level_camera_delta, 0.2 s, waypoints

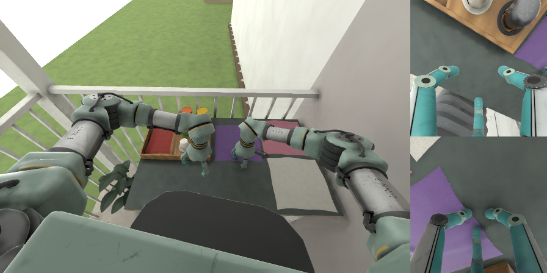R 186 688 384, 4 100 -3, -89 2 -46, 34, tips 0 -23 147, 19 11 146, -28 11 148. L -29 593 320, -5 100 0, 54 3 84, 81, tips 0 49 147, 42 -24 147, -42 -24 147. Base. Head 12 52. Camera 707, 0 79 62, 100 0 0

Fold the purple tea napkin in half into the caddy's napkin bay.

R499504492498500500501t500499500i500500500m509511500 L500500500500500500501t500500500i500500500m500500500 B500500500 E501500
